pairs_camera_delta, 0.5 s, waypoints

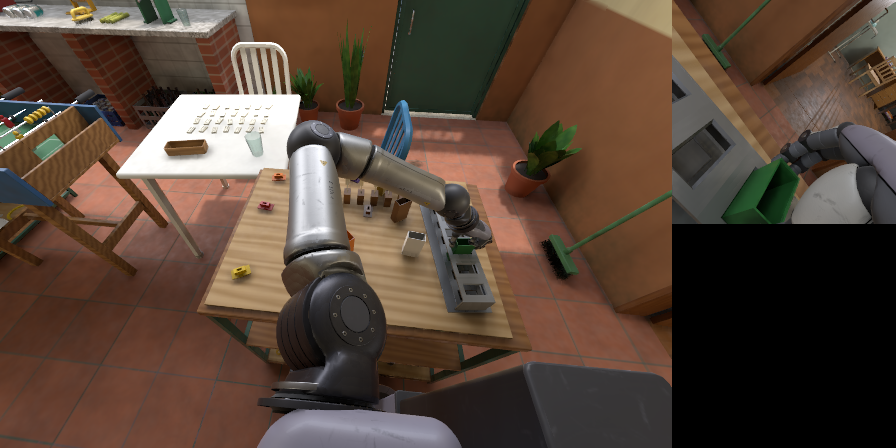R 335 52 649, 3 62 78, 100 -1 -3, 47, tips 12 8 104, 20 67 105, 5 68 106, -8 36 47. Base. Head -85 52. Camera 1418, 0 -61 -79

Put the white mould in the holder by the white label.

position x=-69 y=-44 z=-34 rotation rx=+0.6 ry=+4.2 rz=+6.8 grip=+11 thumb thumb_x=+0 thumb_y=-3 thumb_z=+0 index index_x=+0 index_y=+6 index_z=+0 middle middle_x=+0 middle_y=+7 middle_z=+0 ring ring_x=+0 ring_y=-2 ring_z=+7
